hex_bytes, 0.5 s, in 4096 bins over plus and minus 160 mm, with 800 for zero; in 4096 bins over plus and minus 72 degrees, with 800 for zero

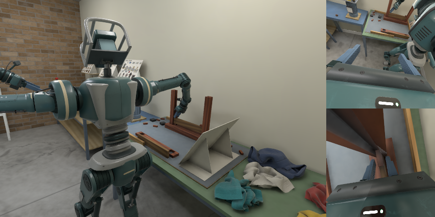R 140 483 1509, -35 86 37, 73 0 68, 30. L -693 173 959, 66 51 55, 64 1 -77, 110. Base. Camera 620, 1 26 96, 100 -3 0

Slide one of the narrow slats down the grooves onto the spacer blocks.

8A68BF3C2800800800BAD800800800800800800000800800800
